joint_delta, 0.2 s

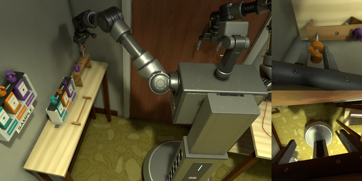R joints 149 1 -136 110 -30 42 -162, 452 -69 290, 0 0 -100, 0 -100 0, 110. L joints -46 142 -28 65 -7 50 13, 505 731 210, 7 13 -99, -90 44 -1, 31. Torso joints 686. Base. Camera -594 380 1107, 64 -1 -77, 2 -100 3

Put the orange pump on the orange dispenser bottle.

R500500500499500500500500 L523523502460427574594470 B500500500
